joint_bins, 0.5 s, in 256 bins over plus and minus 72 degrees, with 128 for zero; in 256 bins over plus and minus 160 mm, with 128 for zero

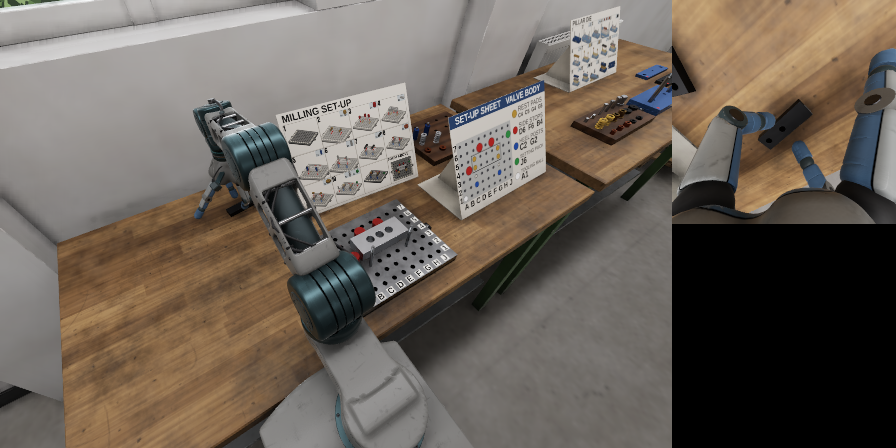R joints 0 -3 51 59 0 70 -7, 733 24 900, 0 0 -100, 99 17 0, 40, tips 0 -29 158, 125 0 137, 0 29 158, -125 0 137. Torso joints 576. Base. Head -31 49. Camera 7 123 1545, 57 -34 -75, -52 -86 0

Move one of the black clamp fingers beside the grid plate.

128 128 129 129 128 125 128 62 128 128 128 128 128 128 128 128 128 128 128 128 128 128 128 128 128 128
